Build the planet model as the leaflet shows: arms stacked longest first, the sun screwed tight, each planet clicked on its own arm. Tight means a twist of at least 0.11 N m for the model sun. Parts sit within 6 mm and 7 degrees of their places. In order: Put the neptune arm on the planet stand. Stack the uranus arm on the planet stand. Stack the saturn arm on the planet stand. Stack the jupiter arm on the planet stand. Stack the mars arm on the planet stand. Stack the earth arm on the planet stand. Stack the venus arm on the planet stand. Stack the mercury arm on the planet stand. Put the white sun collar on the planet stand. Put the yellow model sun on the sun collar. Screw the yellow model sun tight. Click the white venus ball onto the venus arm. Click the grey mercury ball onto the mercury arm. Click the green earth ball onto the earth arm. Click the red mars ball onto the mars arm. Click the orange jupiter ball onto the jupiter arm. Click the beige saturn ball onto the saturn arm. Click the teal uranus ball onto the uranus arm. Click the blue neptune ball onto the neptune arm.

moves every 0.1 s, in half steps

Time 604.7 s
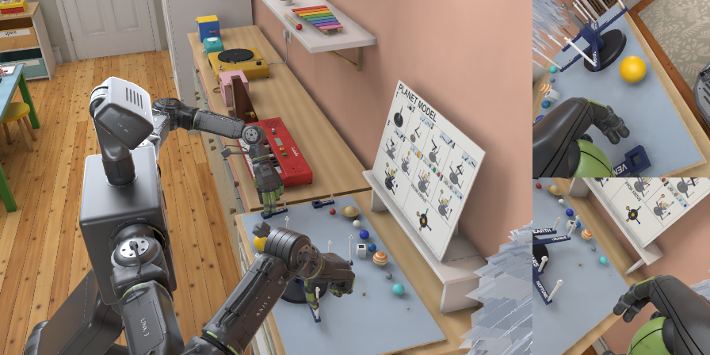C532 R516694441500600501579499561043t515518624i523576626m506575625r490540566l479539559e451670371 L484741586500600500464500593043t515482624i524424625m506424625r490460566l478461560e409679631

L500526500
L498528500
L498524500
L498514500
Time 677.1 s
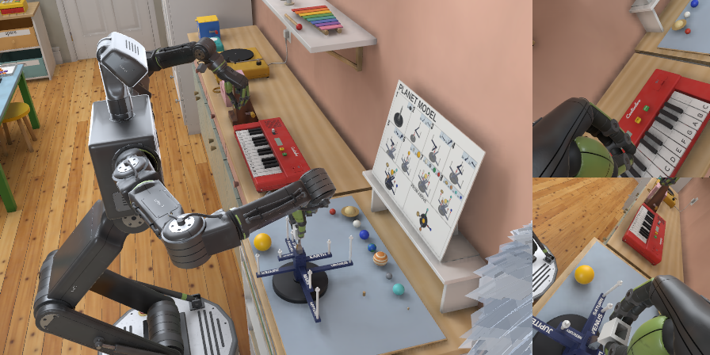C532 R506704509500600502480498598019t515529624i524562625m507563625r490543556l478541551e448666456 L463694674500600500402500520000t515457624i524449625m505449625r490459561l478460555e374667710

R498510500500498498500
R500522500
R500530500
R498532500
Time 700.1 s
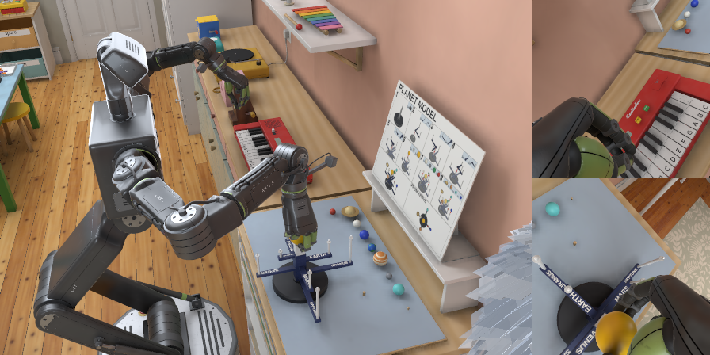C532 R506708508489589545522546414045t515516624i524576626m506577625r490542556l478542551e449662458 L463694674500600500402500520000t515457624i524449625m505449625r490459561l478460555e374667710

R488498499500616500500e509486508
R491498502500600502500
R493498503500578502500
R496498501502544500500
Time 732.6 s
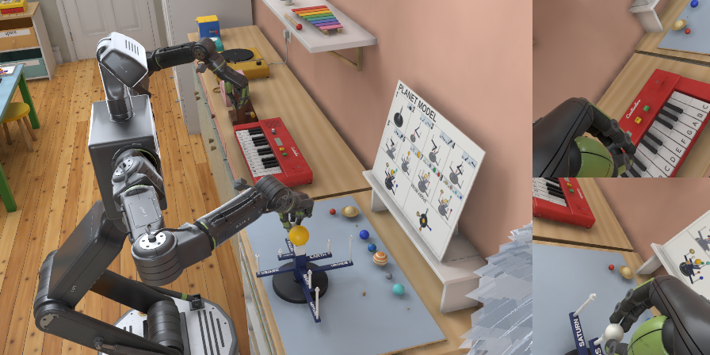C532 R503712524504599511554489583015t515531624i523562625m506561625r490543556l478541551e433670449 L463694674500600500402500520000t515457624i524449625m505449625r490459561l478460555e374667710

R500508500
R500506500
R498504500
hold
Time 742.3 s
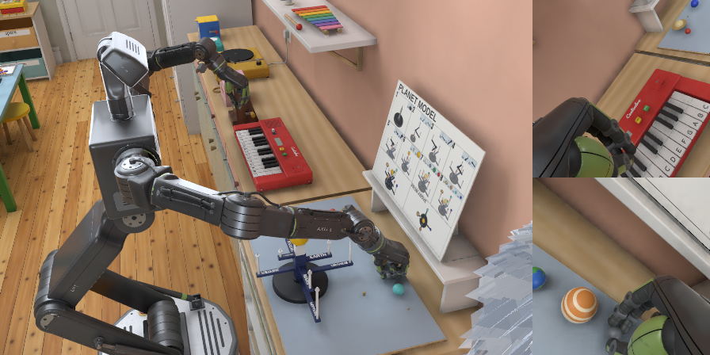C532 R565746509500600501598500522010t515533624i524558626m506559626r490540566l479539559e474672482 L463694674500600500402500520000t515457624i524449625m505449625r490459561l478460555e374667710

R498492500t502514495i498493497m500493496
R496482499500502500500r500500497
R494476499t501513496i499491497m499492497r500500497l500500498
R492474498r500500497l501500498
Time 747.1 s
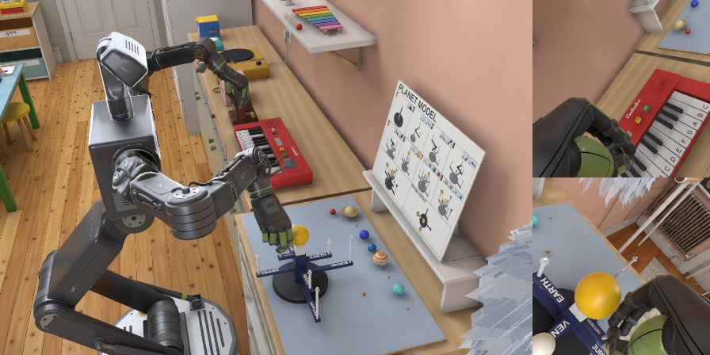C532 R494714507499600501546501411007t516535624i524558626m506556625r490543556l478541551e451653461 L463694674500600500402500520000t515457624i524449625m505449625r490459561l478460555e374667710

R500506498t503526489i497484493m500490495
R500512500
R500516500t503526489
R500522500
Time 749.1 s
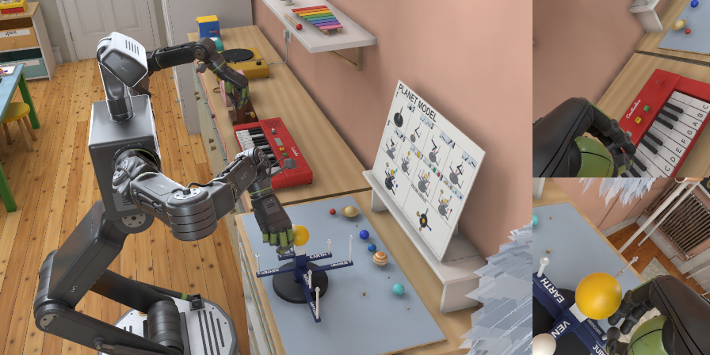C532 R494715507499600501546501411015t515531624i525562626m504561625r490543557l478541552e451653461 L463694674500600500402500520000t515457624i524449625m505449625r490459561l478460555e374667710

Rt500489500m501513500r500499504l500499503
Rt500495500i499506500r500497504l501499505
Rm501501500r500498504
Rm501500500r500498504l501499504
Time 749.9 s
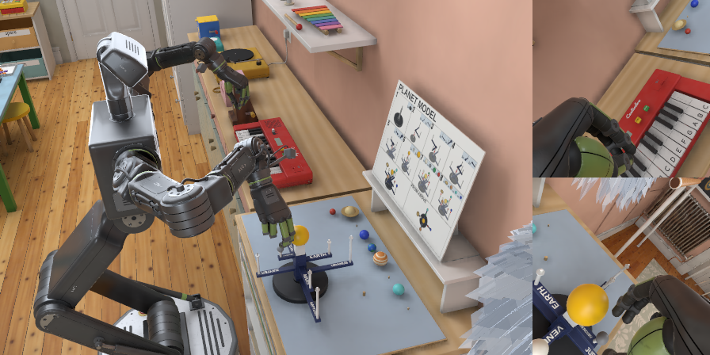C532 R494707507500600501546501411038t515520624i524573626m506573625r490540565l479539559e449650461 L463694674500600500402500520000t515457624i524449625m505449625r490459561l478460555e374667710

R534404515500488500500e504458519
R574444534500482500500e532456542
R608478550500476500500e553462558
R619494556500474500500e560474564
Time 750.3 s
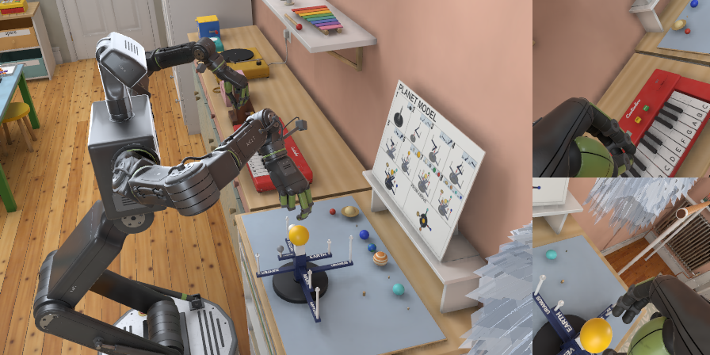C532 R508691513499600501557502418038t515521624i524573626m506573625r490540566l479539559e454641468 L463694674500600500402500520000t515457624i524449625m505449625r490459561l478460555e374667710

R619500556500474500500e559480568
R619502556500474498500
R617500554500474498500
R617500554500474498500
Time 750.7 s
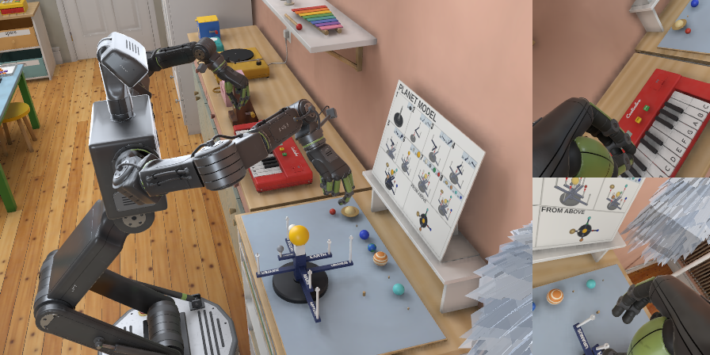C532 R533690526498600501572502430038t515521624i524573626m506573625r490540566l479539559e467638484 L463694674500600500402500520000t515457624i524449625m505449625r490459561l478460555e374667710

R615508554501474496500e553510579
R610522550501476496500
R582552538501480496500
R541596517500486498500
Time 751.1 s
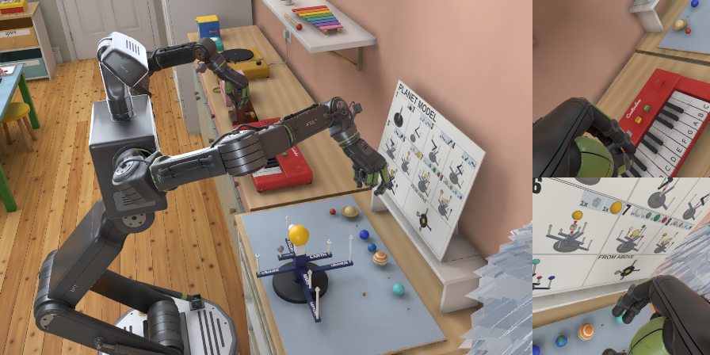C532 R556696537499600501583502444038t515521624i524573626m506573625r490540566l479539559e477643500 L463694674500600500402500520000t515457624i524449625m505449625r490459561l478460555e374667710

R510624502e518550500
R499630496e515552497
R497622497e516552503
R498610498e515550507
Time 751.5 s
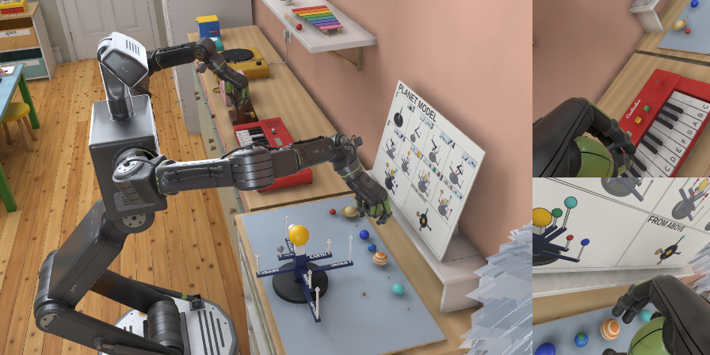C532 R557722537499600501584502446038t515521624i524573626m506573625r490540566l479539559e481654500 L463694674500600500402500520000t515457624i524449625m505449625r490459561l478460555e374667710

R498592500e512544509
R498574498e509536508
R498550498
R498520498
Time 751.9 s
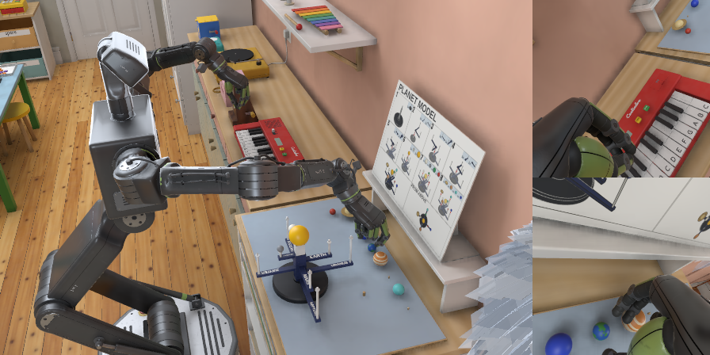C532 R557739537499600501584501446038t515521624i524573626m506573625r490540566l479539559e483662502 L463694674500600500402500520000t515457624i524449625m505449625r490459561l478460555e374667710

hold
hold
hold
hold
R502506500
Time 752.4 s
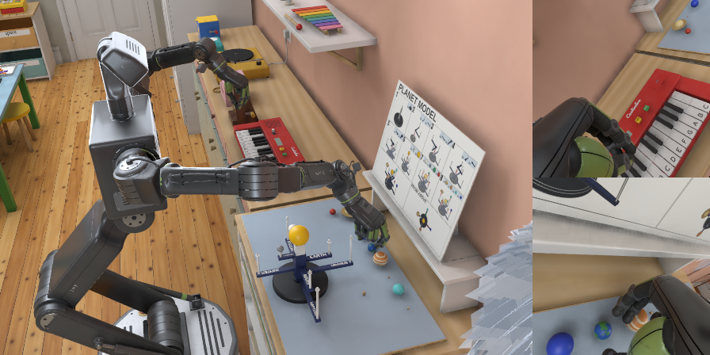C532 R557740537499600501584501446038t515521624i524573626m506573625r490540566l479539559e483662502 L463694674500600500402500520000t515457624i524449625m505449625r490459561l478460555e374667710

R506514501
R510520500
R512522501
R506518499
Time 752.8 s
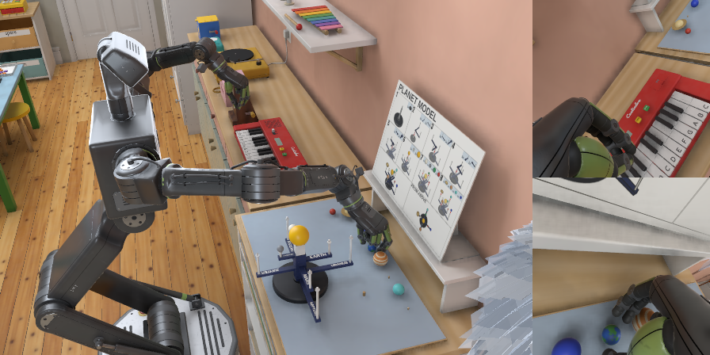C532 R560744538499600501584502446038t515521624i524573626m506573625r490540566l479539559e484666505 L463694674500600500402500520000t515457624i524449625m505449625r490459561l478460555e374667710

R500512500500498498500
R498504498
hold
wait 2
Rt500505500i500494500m500495500
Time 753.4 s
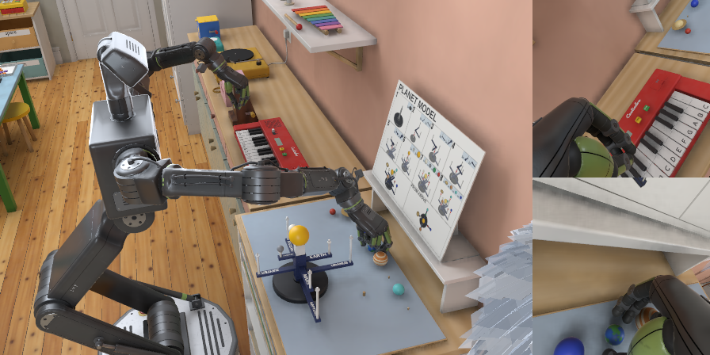C532 R560746538500600501584501446038t515521624i524573626m506573625r490540566l479539559e484667505 L463694674500600500402500520000t515457624i524449625m505449625r490459561l478460555e374667710

hold
Rt500505500i500494500
Rt500504500i500493500m500495500
Rt500504500i500494500m500495500
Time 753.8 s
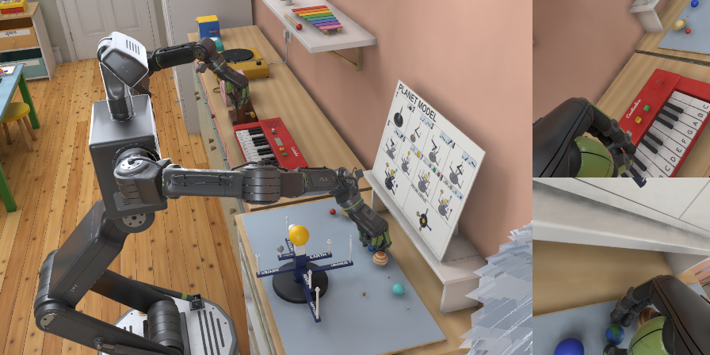C532 R560746538500600501584501446026t515526624i524566626m506568625r490540566l479539559e484667505 L463694674500600500402500520000t515457624i524449625m505449625r490459561l478460555e374667710

Rt500504500i500493499
Rt500504500i500493499m500495500
Rt500499500i499498500m500495500
Rt500499500m500495500
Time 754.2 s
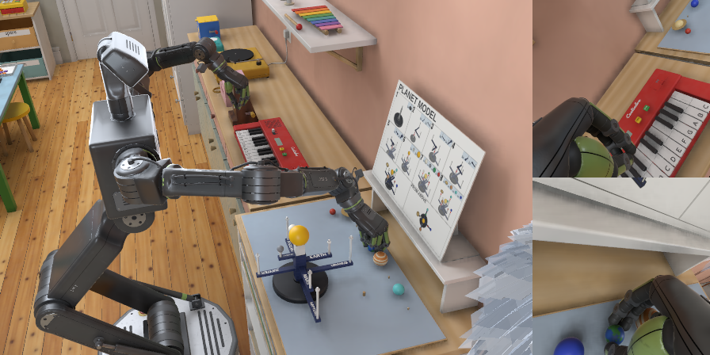C532 R560746538500600501584501446018t515528625i525560626m506562625r490540566l479539559e484667505 L463694674500600500402500520000t515457624i524449625m505449625r490459561l478460555e374667710

Rt501505499i499498499m500500499
R498496500t501511498i499495499m500499499r500501498l500500499
R498494500t501514497i499494498m500498498r500500497l501500497
R498490498t501512497m500496498
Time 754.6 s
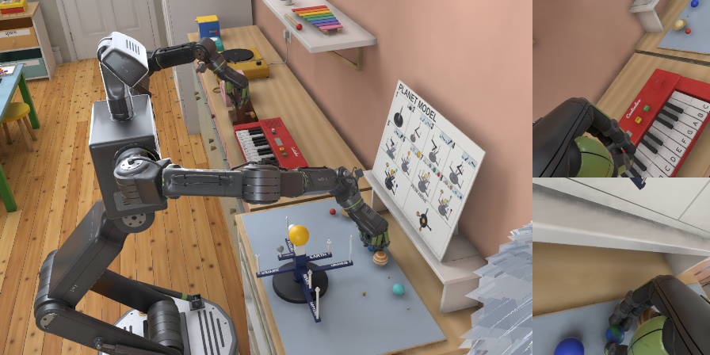C532 R560745538500600501584501446017t515530625i524560626m506562625r490540564l479539558e484667505 L463694674500600500402500520000t515457624i524449625m505449625r490459561l478460555e374667710

R498486498i499493497m500495498r500500497
R495480497r500500497l500500498
R491476496t501511497i499493498l500500498
R491478496m500495498r500500497l500500498
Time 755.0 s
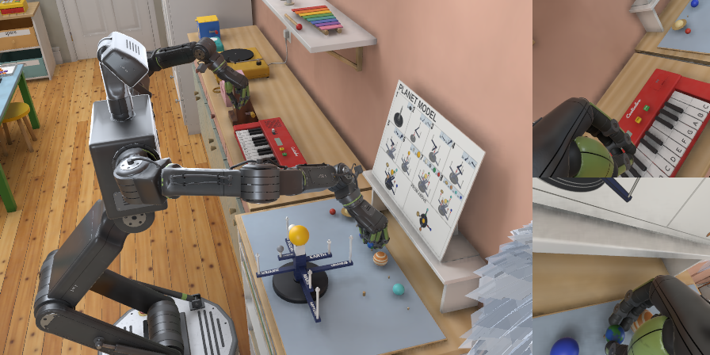C532 R559742538500600501584501446016t514530624i524560625m506562625r491540561l479539555e484665503 L463694674500600500402500520000t515457624i524449625m505449625r490459561l478460555e374667710

R493484496r500500497l500501498
R494492499
Rr500501498l500501498
hold
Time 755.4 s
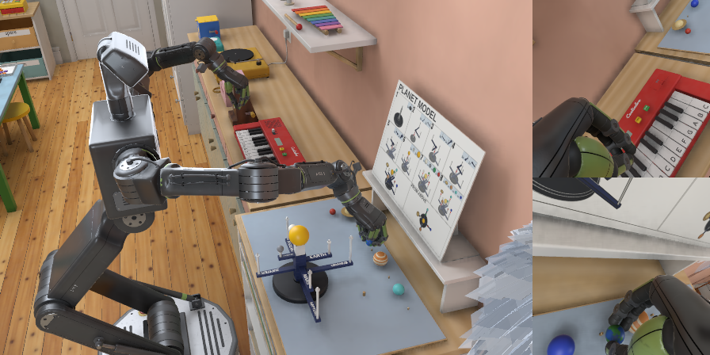C532 R558740538500600501584501446016t514530624i524560626m507562625r491540558l479541553e483663502 L463694674500600500402500520000t515457624i524449625m505449625r490459561l478460555e374667710

hold
R498466498r499501499l500501499e498476502
R497430497
R491398494t502512497i499493498m499494498r499501499l500501499
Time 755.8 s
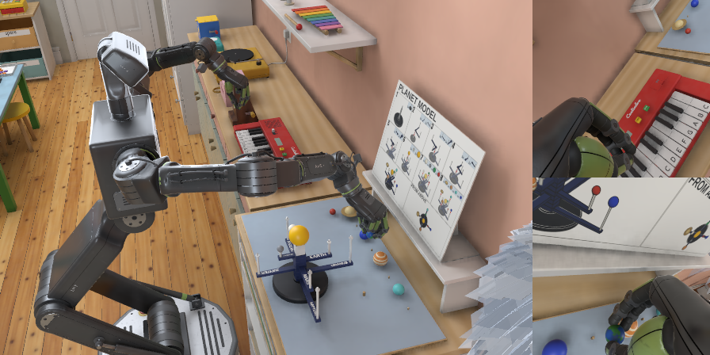C532 R558730537500600501584501446016t514530624i524560626m507562625r490541557l478542552e482659501 L463694674500600500402500520000t515457624i524449625m505449625r490459561l478460555e374667710

R481386486r500501499
R462386469t502513496e465442454
R440402454t502515496i498492497m500494498r500502499
R417438437
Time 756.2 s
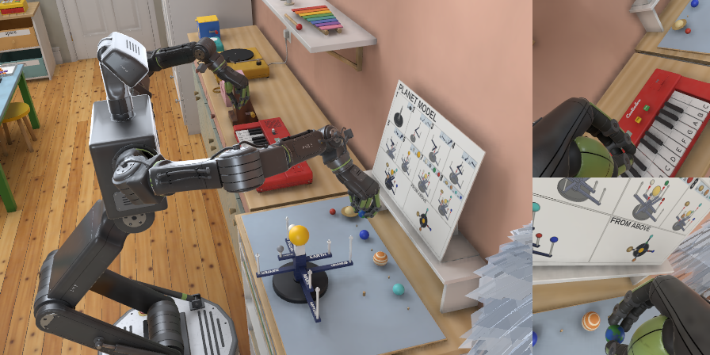C532 R550710532500600501584500446015t514530624i525560626m506561625r490542556l478542551e475647491 L463694674500600500402500520000t515457624i524449625m505449625r490459561l478460555e374667710

R405472428
R407494429m500493497e435504412
R417508439e441520424
R436522455e457536442
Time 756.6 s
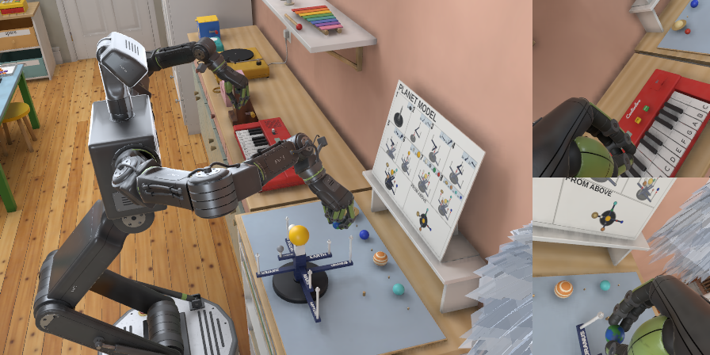C532 R530707516500600501585500447015t514530624i524559625m506561625r490543556l478542551e461648471 L463694674500600500402500520000t515457624i524449625m505449625r490459561l478460555e374667710

R456530468e472536461
R479520483t502513497i499493498m500495498
Rt502511497i499494498m500496498
hold
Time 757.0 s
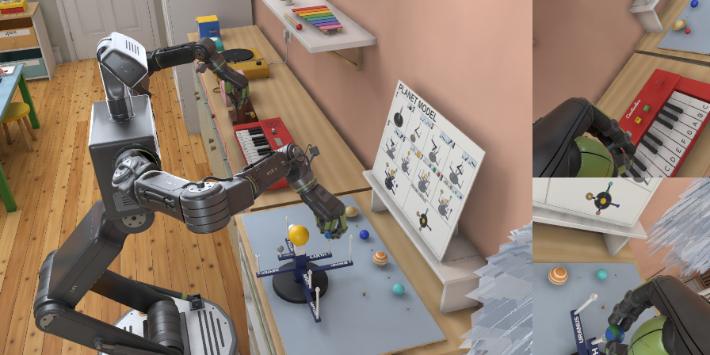C532 R526711513500600501585501447016t514530625i525559626m506561625r490543556l478542551e457653466 L463694674500600500402500520000t515457624i524449625m505449625r490459561l478460555e374667710

hold
R498502500
R498504500
R500506500
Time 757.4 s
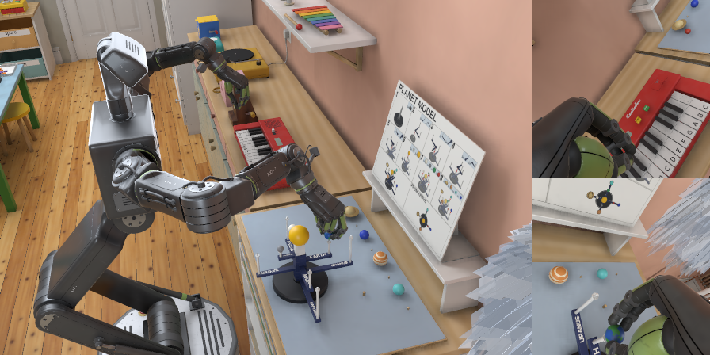C532 R526712514500600501585501447016t515530624i525560626m506562625r490543556l478542551e457653466 L463694674500600500402500520000t515457624i524449625m505449625r490459561l478460555e374667710

R500508498
R498508498
R498506500
hold
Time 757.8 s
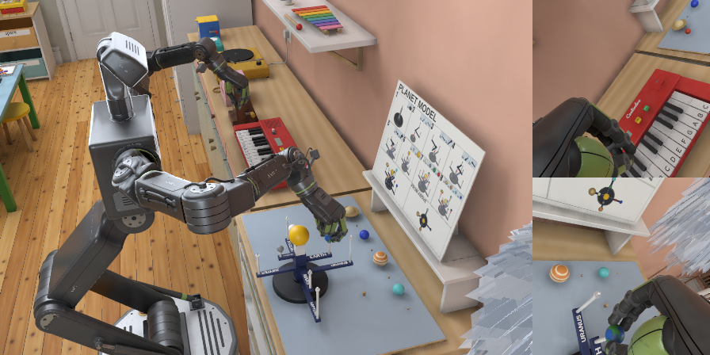C532 R526713513500600501585501447016t514530624i525560626m506562625r490543556l478542551e458654466 L463694674500600500402500520000t515457624i524449625m505449625r490459561l478460555e374667710

hold
hold
R498502500t502516495i498491497m499493497r500500501
R498506500t503520493i497489496m499491496
R498510500
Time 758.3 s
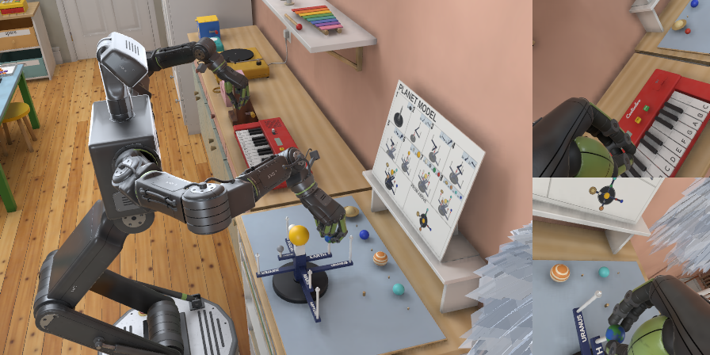C532 R526714514500600501585501447015t514531624i524559626m506561625r490543556l478542551e458654466 L463694674500600500402500520000t515457624i524449625m505449625r490459561l478460555e374667710

R498514498t503521493i497488496m500490496r500500499
R498520498t504524492i498486495m500489496
R498524498t504527490i498485494m500487495
Rt504528489i497485494
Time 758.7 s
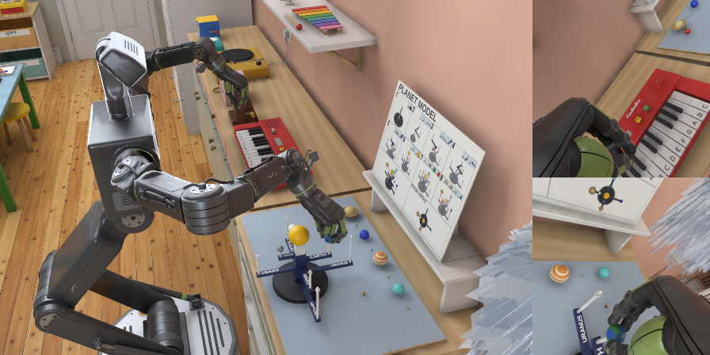C532 R526715513501600501584500446014t514531624i525559625m506561625r490543556l478542551e458655466 L463694674500600500402501520000t515457624i524449625m505449625r490459561l478460555e374667710

hold
R500514498
R498504498
R498498498
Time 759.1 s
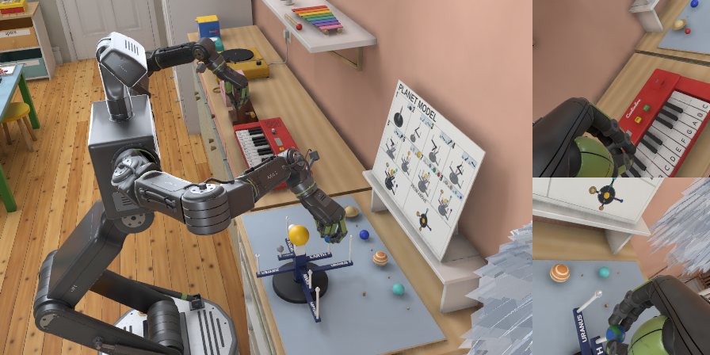C532 R526714513500600501584501447014t514531624i524559625m506561625r490543556l478542551e458655466 L463694674500600500402500520000t515457624i524449625m505449625r490459561l478460555e374667710

R500494500
R498492500
Rt503521493i498489496m499490496
Rt503523492i498488496m499489495
Rt504526490i497487495m499488494
Rt503521493i497489496m500490495
Rt501507498i499496499m500497499
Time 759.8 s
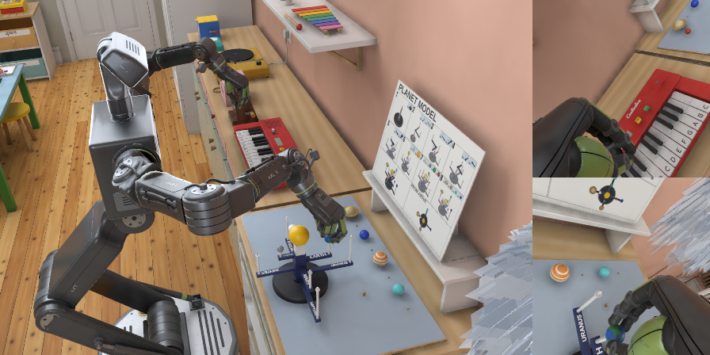C532 R526714513500600501585501447014t514531624i524559626m506561625r490543556l478542551e458654466 L463694674500600500402500520000t515457624i524449625m505449625r490459561l478460555e374667710

R500494500t500499500i500501500m500501500
Rt500497500i500503500m500503500
R498496500t500496500i500505500m500505500
Rt501489500i500514500m500512500r500498504l500498504
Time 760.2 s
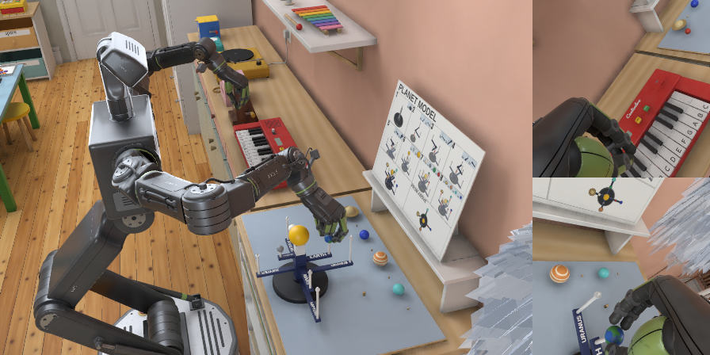C532 R526713514500600501585501447022t514527624i524563626m506565625r490543556l478542551e458654466 L463694674500600500402500520000t515457624i524449625m505449625r490459561l478460555e374667710

Rt501492500i500512500m500509500r500499504l500499503
Rt501495500i500508500r500498507l501498506
Rr500500504l500500503
Rr500500504l500500503
